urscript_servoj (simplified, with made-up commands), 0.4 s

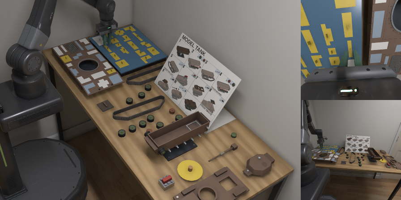R joints -23 45 86 0 50 113, 555 135 885, -1 0 -100, -100 1 1, 17. Torso joints 462. Base. Camera -302 -1422 2102, 44 58 -68, 82 -56 5
servoj([-0.3943, 0.7840, 1.4985, -0.0010, 0.8655, 1.9759])
rq_move(216)
set_torso([0.462])
set_base([0.000, 0.000, 0.0000])

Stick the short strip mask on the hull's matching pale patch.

servoj([-0.3916, 0.8371, 1.5007, -0.0040, 0.8046, 1.9753])
set_base([0.000, 0.000, 0.0001])
